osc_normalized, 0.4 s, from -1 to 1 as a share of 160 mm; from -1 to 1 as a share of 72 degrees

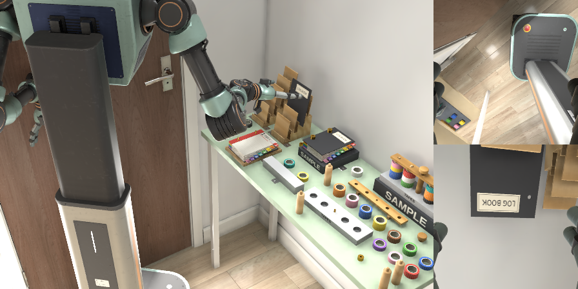R 473 -520 220, 71 -63 -32, 64 76 -9, 124, tips 0 -71 146, 12 70 147, -12 70 147. L 139 242 139, -1 1 -100, -2 -100 -1, 126, tips 0 75 145, 12 -74 147, -12 -74 147. Base. Camera -1242 -590 1206, 80 15 -58, 17 -98 -2

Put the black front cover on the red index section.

[0.171, -0.105, 0.039, -0.046, -0.143, -0.091, -0.97, 0.000, 0.000, 0.000, 0.000, 0.000, 0.000, 0.000, 0.000, 0.000, 0.000, 0.002, 0.000, 0.000, 0.000, 0.000, -1.00, 0.000, 0.000, 0.000, 0.000, 0.000, 0.000, 0.000, 0.000, 0.000, 0.000, 0.000, 0.000]
